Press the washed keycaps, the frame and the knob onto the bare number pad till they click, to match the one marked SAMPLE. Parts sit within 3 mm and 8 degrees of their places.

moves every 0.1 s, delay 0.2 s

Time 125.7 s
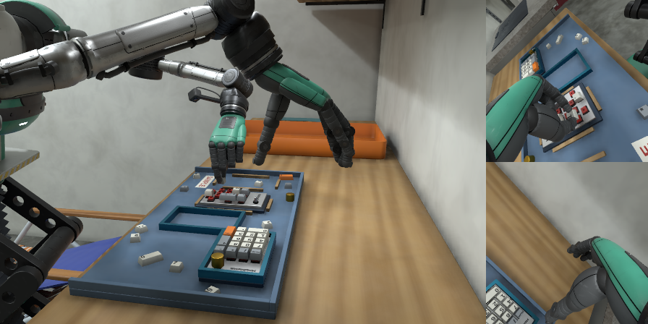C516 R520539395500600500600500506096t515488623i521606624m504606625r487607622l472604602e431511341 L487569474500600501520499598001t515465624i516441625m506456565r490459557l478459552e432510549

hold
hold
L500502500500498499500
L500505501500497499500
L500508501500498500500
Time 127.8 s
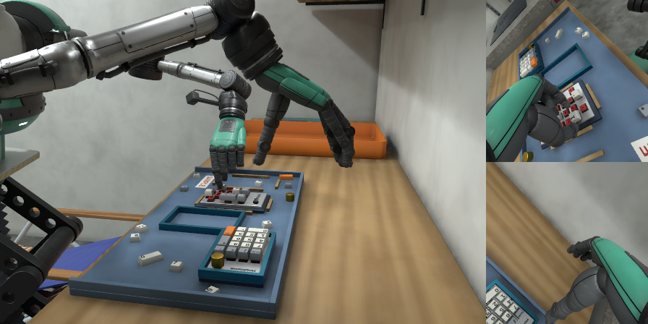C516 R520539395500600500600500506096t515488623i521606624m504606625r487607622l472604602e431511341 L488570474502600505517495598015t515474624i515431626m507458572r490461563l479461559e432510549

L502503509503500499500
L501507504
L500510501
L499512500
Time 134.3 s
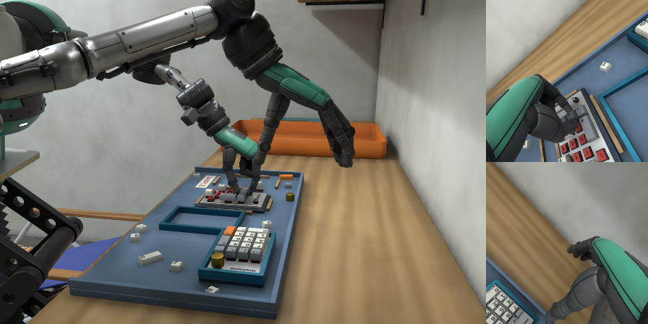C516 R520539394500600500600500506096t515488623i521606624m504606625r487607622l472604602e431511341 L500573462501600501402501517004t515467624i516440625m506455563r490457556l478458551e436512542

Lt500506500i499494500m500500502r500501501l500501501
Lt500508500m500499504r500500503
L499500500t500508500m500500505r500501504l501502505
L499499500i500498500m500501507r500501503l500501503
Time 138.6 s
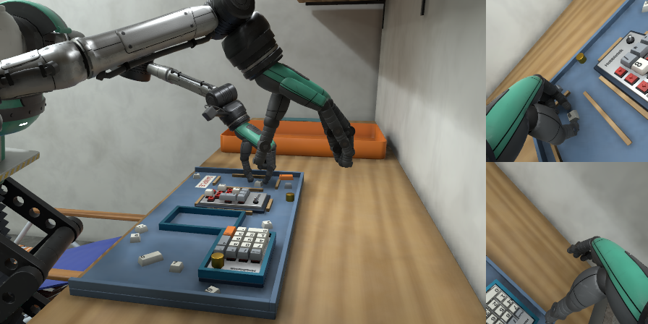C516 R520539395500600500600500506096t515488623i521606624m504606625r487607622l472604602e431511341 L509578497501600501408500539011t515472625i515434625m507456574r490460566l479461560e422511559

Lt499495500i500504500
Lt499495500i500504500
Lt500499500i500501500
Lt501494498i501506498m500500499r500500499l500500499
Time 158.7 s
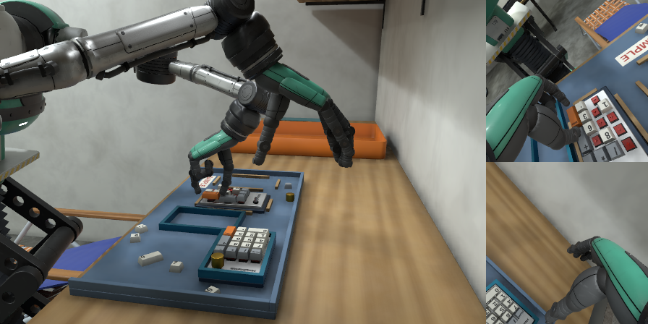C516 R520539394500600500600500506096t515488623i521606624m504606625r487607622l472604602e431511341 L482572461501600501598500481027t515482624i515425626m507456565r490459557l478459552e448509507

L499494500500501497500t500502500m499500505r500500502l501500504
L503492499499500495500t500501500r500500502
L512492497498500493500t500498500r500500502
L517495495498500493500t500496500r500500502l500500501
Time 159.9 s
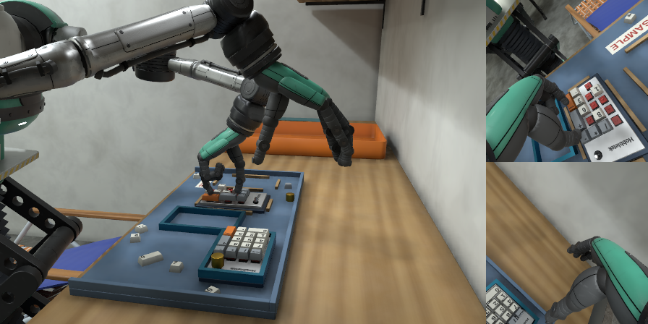C516 R520539395500600500600500506096t515488623i521606624m504606625r487607622l472604602e431511341 L489571459512599499597488480029t515484624i515425625m506456574r490460566l479461560e448508505

Li500496501
Li499496501
L502506500t500495500i500503501
L502498500t500489500i500508501e501494506
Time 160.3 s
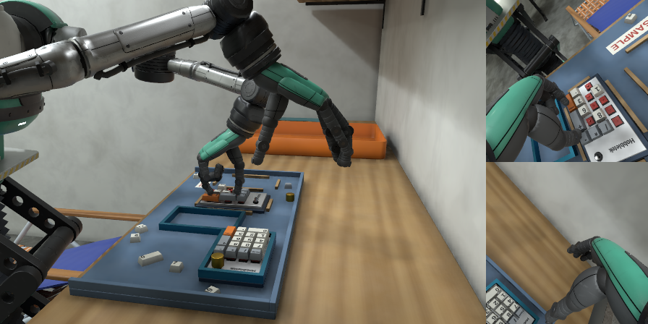C516 R520539395500600500600500506096t515488623i521606624m504606625r487607622l472604602e431511341 L489571459511599499597489480028t515484624i515425624m506456574r490460566l479461560e448508504

L499493498499497498500t500496500i500502501
L493493494499493499500t501492499i501508499m500500498r500500498l500500498
L482495487500486501500t501487497i501513497m500500497r500500497
L470498479500477502500t501486497i501514497r500500497l501500497
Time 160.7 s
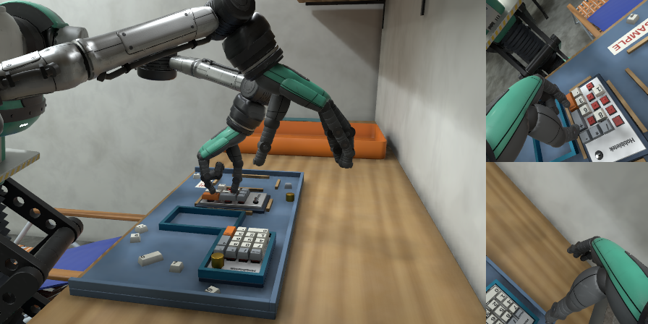C516 R520539394500600500600500506096t515488623i521606624m504606625r487607622l472604602e431512341 L489570458512599499598488483019t515477624i516429625m506456574r490460566l479461560e448507506

L462499474499470503500t501490498i501510498m500500497r500500497
L459501472499467504500t499507502i499493502m500500503r500500503l500500502e497507523
L458502471498466505500m500501503r500499503l500500502e496506523
L458503470498466504500i498492502e495508523
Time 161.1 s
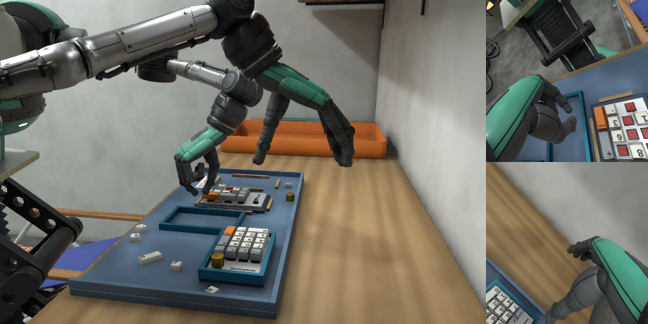C516 R520539394500600500600500506096t515488623i521606624m504606625r487607622l472604602e431511341 L476569449509600503598490518000t516463622i517443622m506456570r490460562l479461557e447509512

L460504472497468504500m500500502r500500501l500500501e494509522
L464506476497472503500e494508519
L472508482498478502500e495506514
L481509488498486502500e497505508
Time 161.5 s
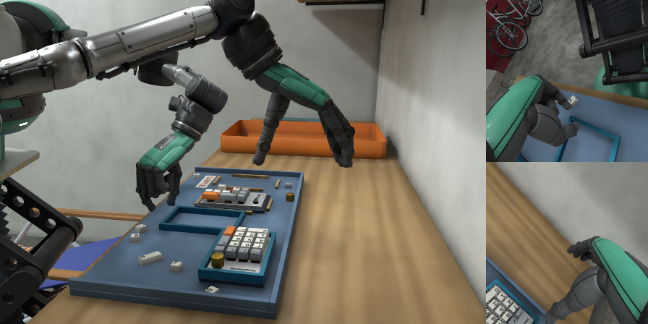C516 R520539394500600500600500506096t515488623i521606624m504606625r487607622l472604602e431511341 L459571436503600503579496561013t515473624i515434625m506457574r490460566l479461559e445512521

L490507493498492501500
hold
hold
hold
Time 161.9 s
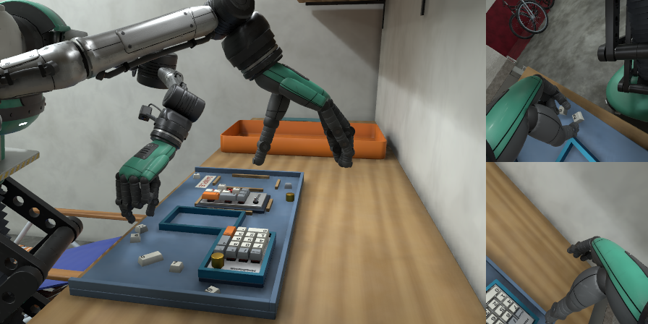C516 R520539394500600500600500506096t515488623i521606624m504606625r487607622l472604602e431511341 L452574431501600501566498575013t515474624i515433625m506457574r490460566l479461559e444513525

L500504500
L500508500500501500500
L500510500
L500509500t500498500i500502500
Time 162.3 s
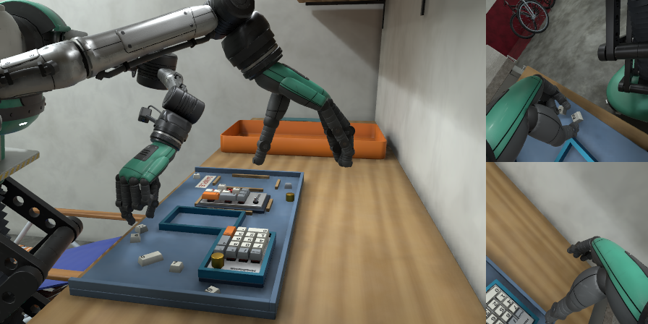C516 R520539395500600500600500506096t515488623i521606624m504606625r487607622l472604602e431511341 L452576431501600501566499575013t515474624i515433625m506457574r490460566l479461559e444514525

L499507500t500496500i500504500
L499504500t500496500
L500502500t500496500i500504500
Lt500497500i500504500
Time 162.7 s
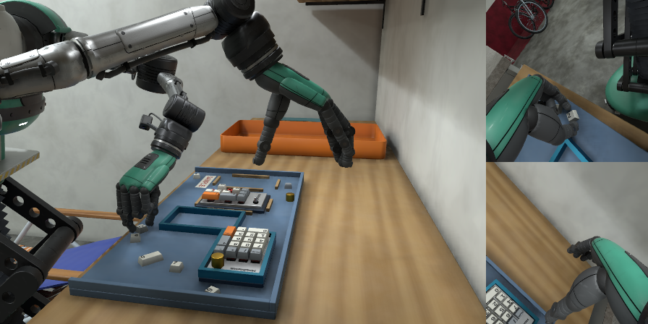C516 R520539395500600500600500506096t515488623i521606624m504606625r487607622l472604602e431511341 L452579431501600501567499575010t515471624i515436625m506457574r490460566l479461559e444516524

Lt500497500i501504500
Lt500497500i501505500
Lt500496500i501505500
Lt500497499i500503499m500500499
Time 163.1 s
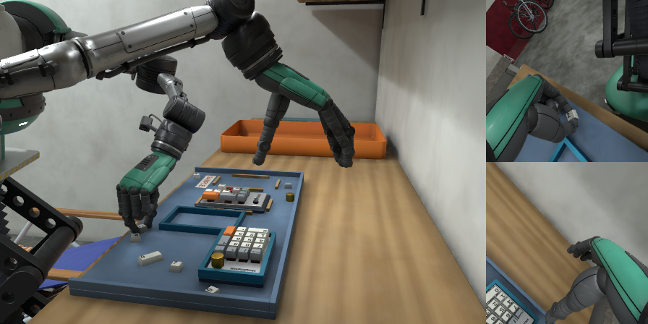C516 R520539394500600500600500506096t515488623i521606624m504606625r487607622l472604602e431511341 L452579431501600501567499575004t515468624i516439626m506457575r490460566l479461559e443516524

L500499501500499500500t501492498i501508497m500500497r500500498l500500498
L502496503500496500500t501487495i502513494r500500497l501500497
L505492505500492500500m500500497r500500497
L510490511500483500500t501485495i502513495m500500497r500500497l501499497
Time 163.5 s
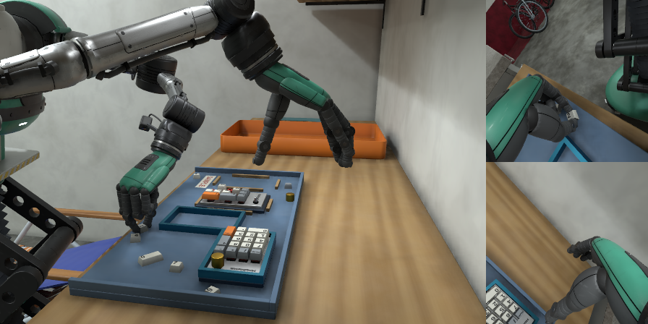C516 R520539394500600500600500506096t515488623i521606624m504606625r487607622l472604602e431511341 L452579431501600501566499575003t515467624i516441625m506456573r490460565l478461558e443516524

L515488516500474500500i502512496m500500497r500500497e492488530
L521487523500465500500m500500497r500500497l500500498e488483537
L525487527499458500500t502486496i502513496m500500497r500500497l500500498e484480540
L527488530499454500500e482478538
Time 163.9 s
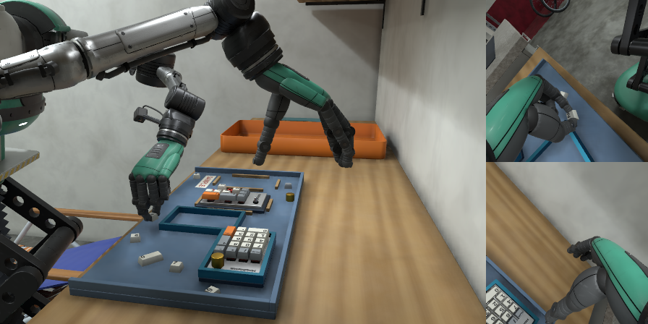C516 R520539394500600500600500506096t515488623i521606624m504606625r487607622l472604602e431511341 L457575437501600501540498591002t515466624i516441625m506456569r490460561l479460555e441513532

L528489530500452500500t502487496i502514495m500500497r500499497l500499498
L528490530500451500500
L528491530500451500500m500500497l500499498
L528493530500451500500
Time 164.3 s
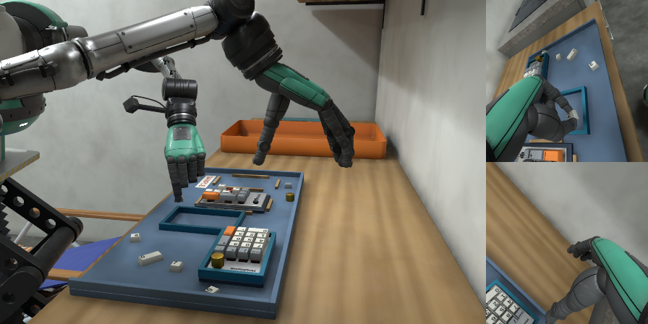C516 R520539395500600500600500506096t515488623i521606624m504606625r487607622l472604602e431511341 L469570450501600501473500596002t515466624i516441625m506456566r490459558l479460553e434504548

L529495530500451500500m500499498r499499499l500499499
L527499528500454500500
L524502525501459500500e503505496
L517505518501470500500r500498499e506502492
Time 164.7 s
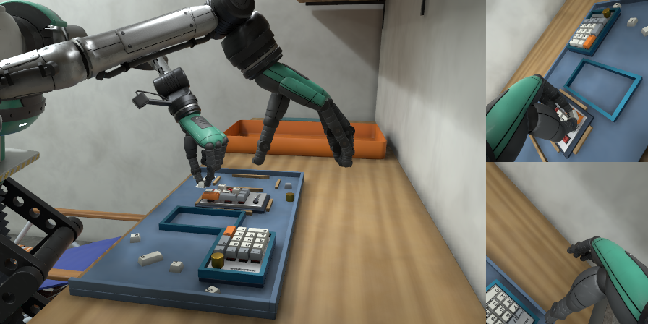C516 R520539395500600500600500506096t515488623i521606624m504606625r487607622l472604602e431511341 L481567463501600500417501555002t515466624i516441625m506455563r490459556l478458551e428503555

L510507510501482500500e505504494
L504506504501491500500
hold
L500500501
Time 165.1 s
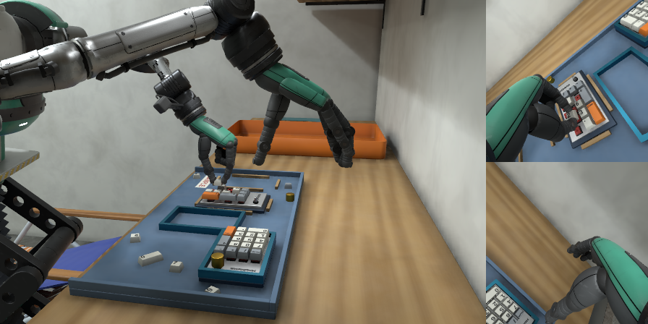C516 R520539394500600500600500506096t515488623i521606624m504606625r487607622l472604602e431511341 L487569469501600500402501520002t515466624i516441625m506455563r490457556l478458551e429505553

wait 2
L500500500
L500501500
L500504500501498500500
L500507500501497500500
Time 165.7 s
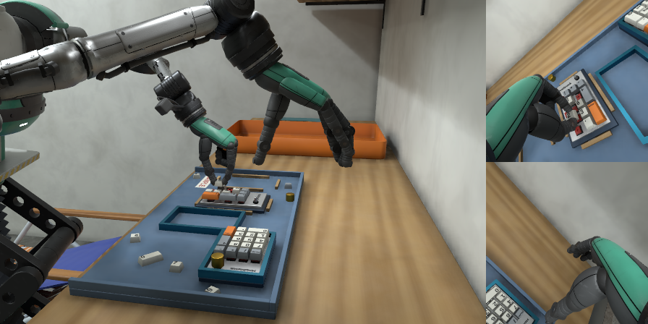C516 R520539395500600500600500506096t515488623i521606624m504606625r487607622l472604602e431511341 L487569470501600500402501519002t515466624i516441625m506455563r490457556l478458551e430506553

L500509500
L499507500t501493498i501507498
L499504500t499500500i500501500
Lt500501500i500499500
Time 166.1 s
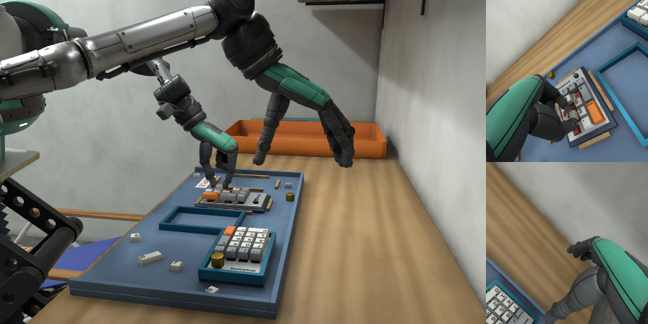C516 R520539394500600500600500506096t515488623i521606624m504606625r487607622l472604602e431511341 L487572470501600501401501516002t515466624i516441625m506455563r490457556l478458551e430507552

L500501500t500501500i500499500
Lt500502500i500498500
Lt500503500i500497500
Lt500507500i499492500m500502503r500502504l500501503
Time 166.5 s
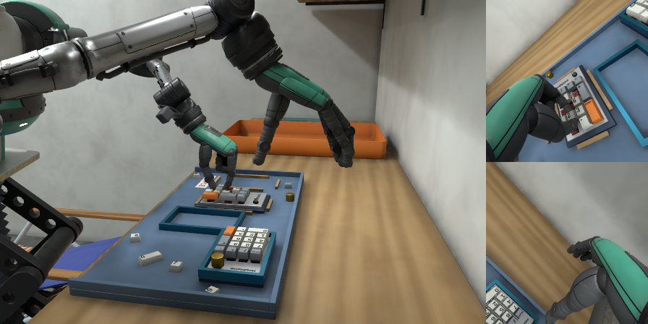C516 R520539394500600500600500506096t515488623i521606624m504606625r487607622l472604602e431511341 L487573470501600501401501516005t515468624i516440626m506455563r490457556l478458551e430508552

Lt500505500i499491500m500502505
Li499491500m500501508r500502507l501502506
Li499494500r500500504l500501503
Lm500500504r500500504l500500503
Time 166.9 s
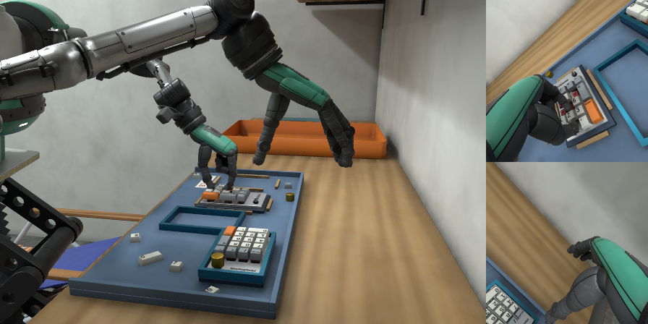C516 R520539395500600500600500506096t515488623i521606624m504606625r487607622l472604602e431511341 L487573470501600501401501516013t515473624i515434625m506457566r490459559l478459553e430508552

L500498500500500501500i500498500m500500502r500500502l500500502
L501492500500500502500m500500502r500500502
L500488500500500504500i499500500r500500502
L495490502501500507500i500502500m500499502l501500501
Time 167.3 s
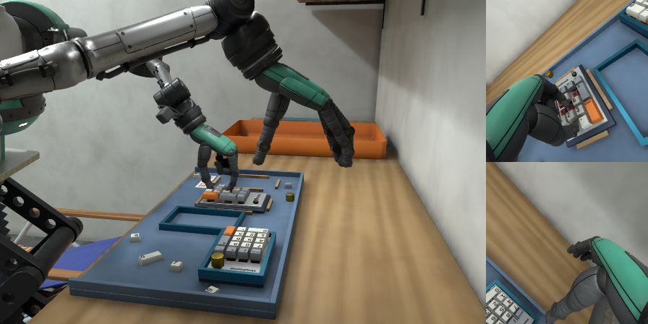C516 R520539395500600500600500506096t515488623i521606624m504606625r487607622l472604602e431511341 L487573470501600501401501516015t515474624i515429625m506457572r490459564l478460557e430508552

L490494504502500507500i500503500r500501501
L488498504501500506500i500503500
L490502503i500502500l500501501
L495507501500500502500
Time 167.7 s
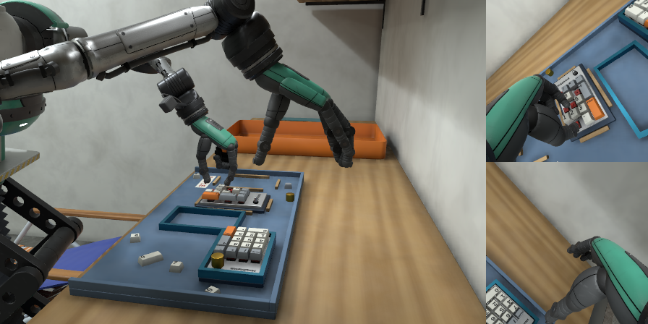C516 R520539394500600500600500506096t515488623i521606624m504606625r487607622l472604602e431511341 L485569471493600502402492516016t515474624i515430625m506457574r490459566l479460559e430505552

L499510500
L500511500i500501500e502501497
L499512500
hold
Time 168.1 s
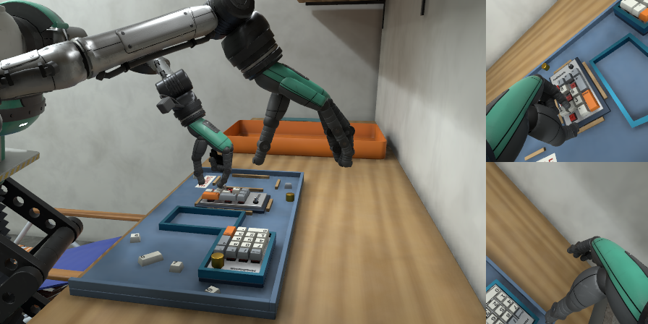C516 R520539395500600500600500506096t515488623i521606624m504606625r487607622l472604602e431511341 L482571471489599502402489516014t515474624i515433625m506456574r490460566l479461560e430506552

hold
L497502500t500499500i500496502
L496494501501500502500t500498500i500498501
L496493507501499501500t501493498i501505499m500500498r500500499l500499499
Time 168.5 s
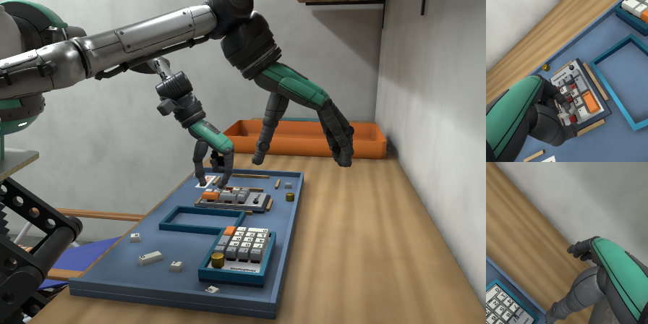C516 R520539395500600500600500506096t515488623i521606624m504606625r487607622l472604602e431511341 L483572471491600502402491516013t515474624i515435624m506456574r490460566l478461560e430506552

L496494514500497499500t500499500i500501500m499500500r500500501l501500500
L492497527500494498500t500502500r500500501
L488498539500492497500m500500501
L486500546499491497500e463496531
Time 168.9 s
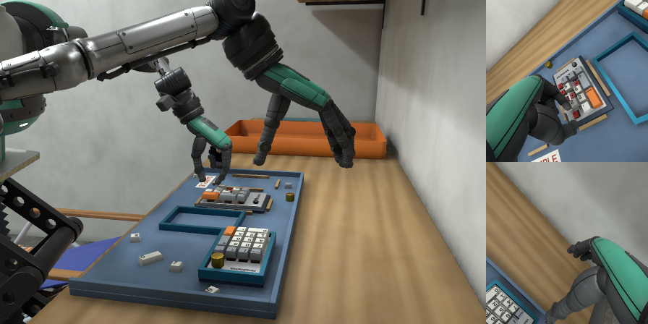C516 R520539394500600500600500506096t515488623i521606624m504606625r487607622l472604602e431511341 L482570474490599502401490514009t516470623i516436625m506456573r490460566l479461559e428505555

L485501549499490497500
L485503549500490496500
L485505548501490496500
L487506542501492497500
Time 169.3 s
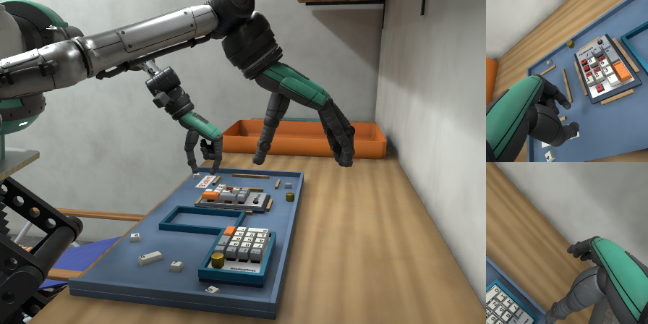C516 R520539395500600500600500506096t515488623i521606624m504606625r487607622l472604602e431511341 L476570492495600500400495501013t515473624i515433626m506456574r490460567l479461560e413504567

L489507535501493498500
L492508524500495499500
L496507514500497499500
L498504506
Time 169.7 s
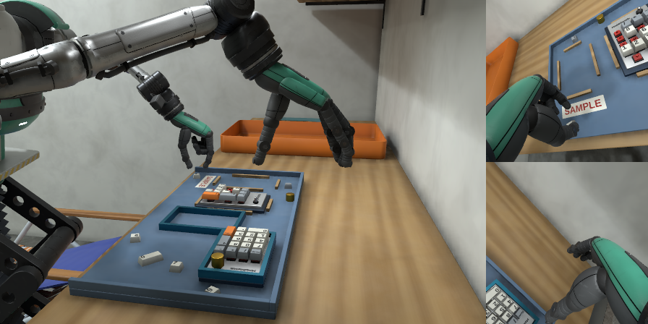C516 R520539395500600500600500506096t515488623i521606624m504606625r487607622l472604602e431511341 L470572510500600500401500488013t515473624i515433626m506456574r490460567l479461560e395504575

hold
L500500500
hold
L500501500
L500504500
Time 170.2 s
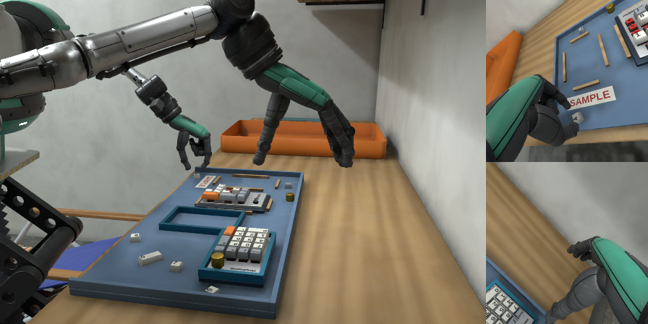C516 R520539394500600500600500506096t515488623i521606624m504606625r487607622l472604602e431511341 L469574514501600500401501486013t515473624i515433626m506456574r490460567l479461560e391504575

L500508500
L500509500
L500509500t500498501i500503500
L500507500t500496501i500505500
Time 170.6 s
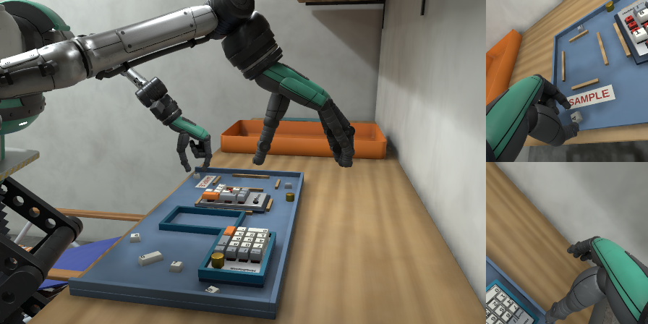C516 R520539395500600500600500506096t515488623i521606624m504606625r487607622l472604602e431511341 L469576514501600500401501486013t515473624i515433626m506456574r490460567l479461560e392505575

L500504500t500495500i500506500
L500502500500501500500t500494500i500506500
Lt500494500i501506500
Lt500495500i501506500
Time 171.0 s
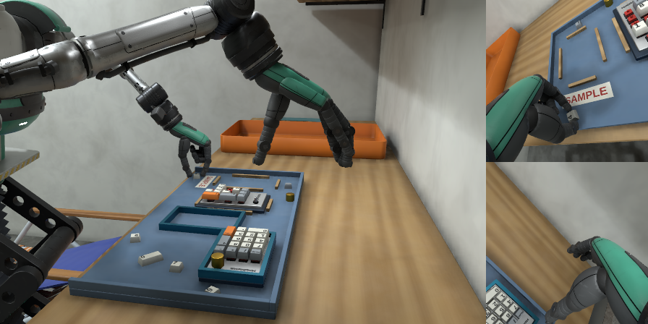C516 R520539395500600500600500506096t515488623i521606624m504606625r487607622l472604602e431511341 L469579514501600500401501486008t515470625i515437626m506456574r490460567l479461560e393505575

L499500500t500497499i501505499r500500499
Lt500492497i501510496m500500498r500499498l500499498
Lt501487495i502514494m500500497r500500497l500500497
L500499500t501485495i502514495m500500497r500500497
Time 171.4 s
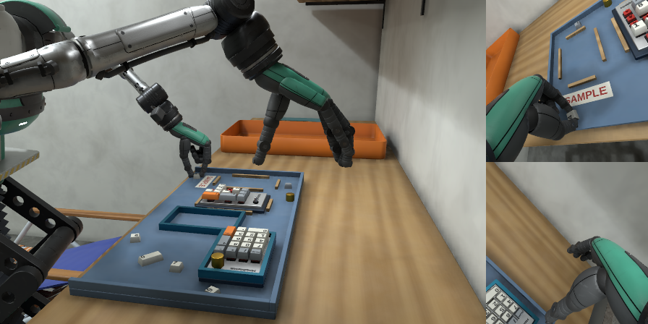C516 R520539395500600500600500506096t515488623i521606624m504606625r487607622l472604602e431511341 L469579514501600500401501486003t515467625i516440627m506456574r490460566l479461560e393505575

L501496498500503500500t502484495m500500497r500500497l501500497
L503493494500507500500m500500497r500500497
L506490489500515500500i503514495m500500497r500500497l501499498
L509489483500523500500m500500497r500500497l500500498
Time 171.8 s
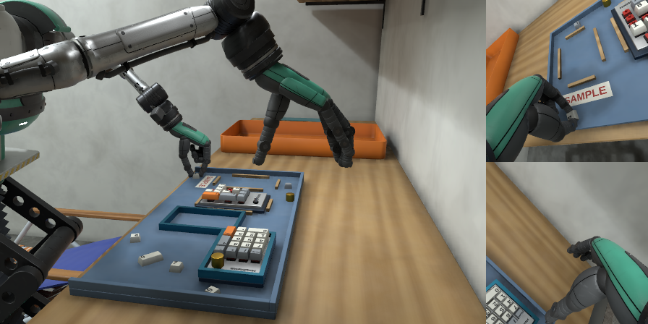C516 R520539395500600500600500506096t515488623i521606624m504606625r487607622l472604602e431511341 L469579514501600500401501488002t515466624i516442626m506456571r490460563l479461557e393505575

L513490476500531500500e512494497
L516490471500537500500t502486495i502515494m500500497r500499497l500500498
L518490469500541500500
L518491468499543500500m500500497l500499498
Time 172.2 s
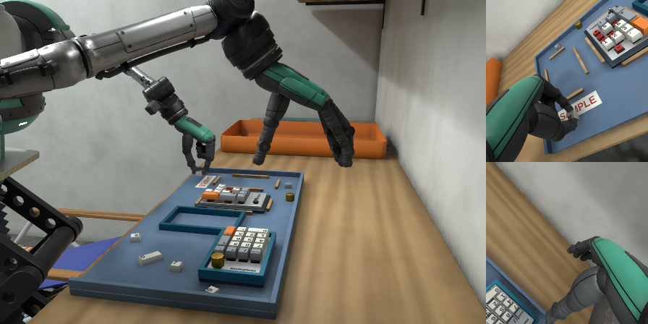C516 R520539395500600500600500506096t515488623i521606624m504606625r487607622l472604602e431511341 L473575507500600501402500520002t515466624i517442626m506456567r490460559l479460554e395504575

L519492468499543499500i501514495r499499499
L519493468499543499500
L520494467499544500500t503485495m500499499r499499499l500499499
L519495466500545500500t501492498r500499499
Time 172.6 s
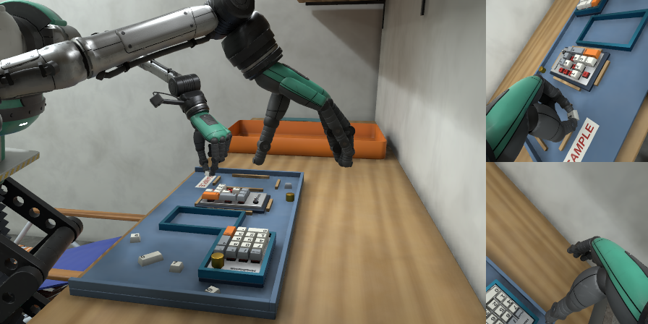C516 R520539395500600500600500505096t515488623i521606624m504606625r487607622l472604602e431511341 L481571493500600502432499573002t515466624i517442625m507456564r490459557l479460552e408502570

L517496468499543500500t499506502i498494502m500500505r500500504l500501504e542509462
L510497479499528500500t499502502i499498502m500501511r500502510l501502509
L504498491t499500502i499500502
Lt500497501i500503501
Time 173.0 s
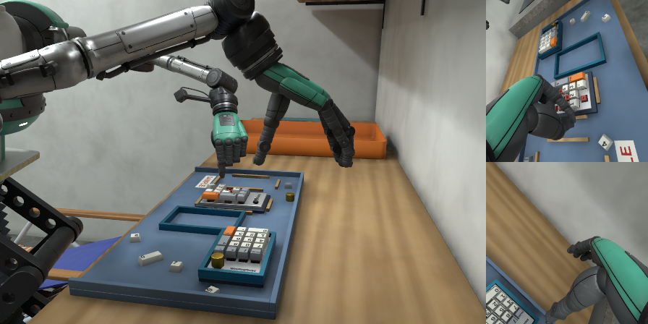C516 R520539395500600500600500506096t515488623i521606624m504606625r487607622l472604602e431511341 L489569480500600501490499599000t516460623i517448624m507455564r490458557l478459552e426505556

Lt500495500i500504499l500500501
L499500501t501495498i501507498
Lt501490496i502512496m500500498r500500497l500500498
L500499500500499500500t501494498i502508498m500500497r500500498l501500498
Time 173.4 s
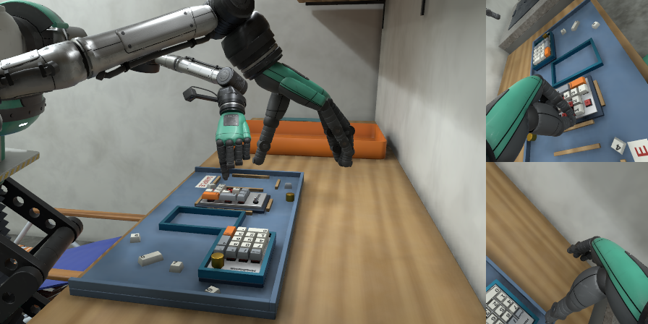C516 R520539395500600500600500506096t515488623i521606624m504606625r487607622l472604602e431511341 L490568477501600501499499600000t515460625i516448626m507456574r490460566l479461560e429505553

L497498504500495500500t500498499i500502499m500500498
L494497510500488500500t500507500i499490501m500500501r500500501l500500501
L488499521500478500500t500512500i498482501m500500503r500500502
L484503528500469500500t500511500i498480502
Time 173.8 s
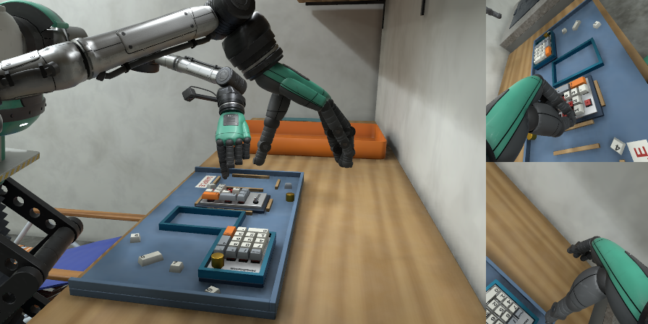C516 R520539394500600500600500506096t515488623i521606624m504606625r487607622l472604602e431511341 L489568478500600501496499600000t515461625i517450625m507456571r490460564l479461558e428505555

L482507528500468500500i499489499
L484510524499472500500i499497499e468493522
L490512516499480500500
L495511508500489500500
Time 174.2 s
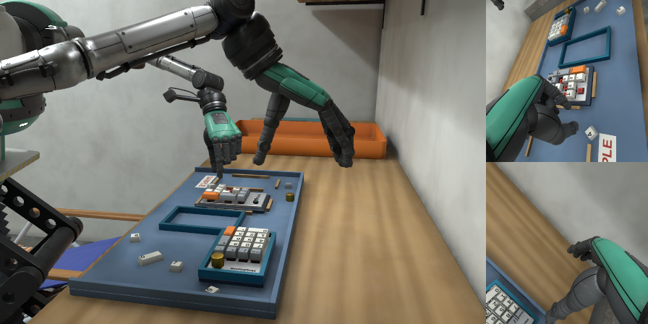C516 R520539395500600500600500506096t515488623i521606624m504606625r487607622l472604602e431511341 L483570488500600501458499591013t515472625i515432627m507456574r490460566l478461559e415502566

L497507503
L499502501500499500500
hold
hold
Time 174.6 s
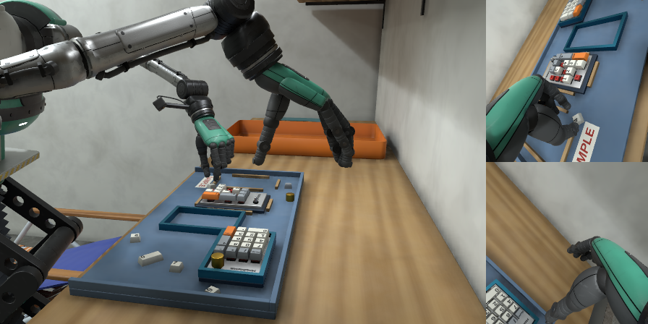C516 R520539394500600500600500505096t515488623i521606624m504606625r487607622l472604602e431511341 L480574493501600500441500581013t515473625i515433626m507456574r490460566l478461559e409502569

L500504500501500500500
L500508501
L500510501
L499509500t500496500i500505500
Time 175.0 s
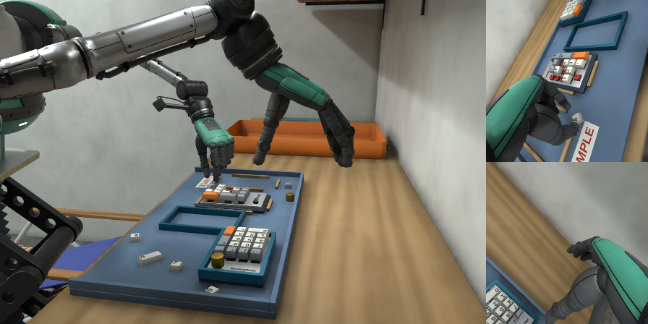C516 R520539395500600500600500506096t515488623i521606624m504606625r487607622l472604602e431511341 L480575493501600501441500580013t515473625i515433626m507456574r490460566l478461559e409502569

L499507500t500494500i501507500
L500504500t500494500i501507500
Lt500495500i501507500
Lt500495500i501507500
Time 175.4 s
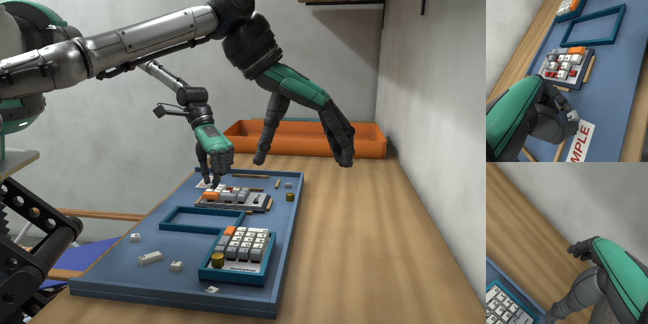C516 R520539395500600500600500506096t515488623i521606624m504606625r487607622l472604602e431511341 L480579493500600501441500580008t515470625i515437626m507456574r490460566l478461559e410503569

L500500500t501497499i501505498
Lt501491497i502509496m500500498r500499498l500500499
Lt501486495i502514494m500500497r500500497l501500497
Lt501485495i502514495m500500497r500500497
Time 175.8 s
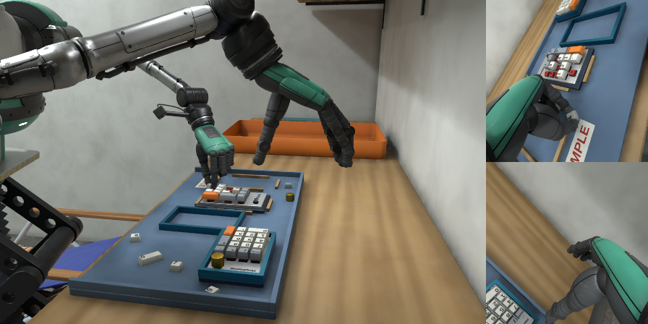C516 R520539394500600500600500506096t515488623i521606624m504606625r487607622l472604602e431511341 L480579493501600501441500580004t515468625i516442627m507456574r490460566l478461559e410503568

L500499500t501485495i502515495m500500497r500500497l501499497
L501495498500502500500m500500497r500500497
L503490496500505500500m500500497r500500497l500500498
L506485490500512500500t502486495m500500497r500500497l500500498
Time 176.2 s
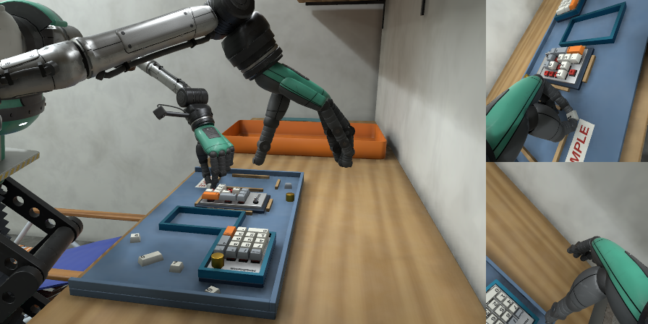C516 R520539395500600500600500506096t515488623i521606624m504606625r487607622l472604602e431511341 L480579493501600501441500580002t515466624i516442626m507456571r490460563l479461556e410503568

L510482483500520500500
L515481475500530500500m500500497r500499497l500499498
L518482469500536500500
L519486467500538500500m500500497l500499498e542504461
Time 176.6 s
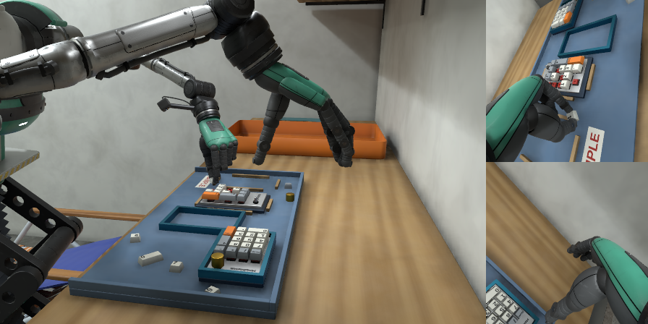C516 R520539395500600500600500506096t515488623i521606624m504606625r487607622l472604602e431511341 L483573489501600501455499589002t515466624i516442626m507456567r490460559l479460554e415503566

L517492470500535500500
L511499479500525500500m500499498r500499499l500499499
L505506489500514500500
L502505496
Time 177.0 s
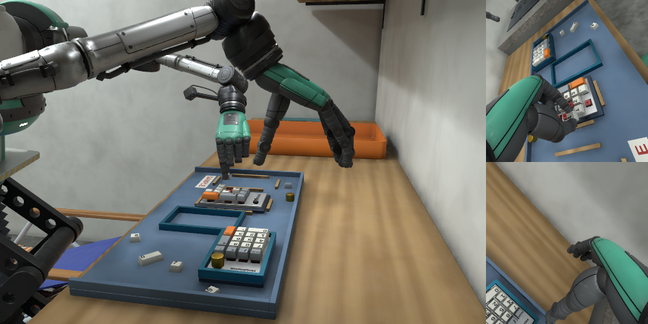C516 R520539395500600500600500506096t515488623i521606624m504606625r487607622l472604602e431511341 L491567476501600501507499600002t515466624i516442626m507456564r490459557l478459551e431505551

Lr500498499
L500500500500500500500
hold
hold
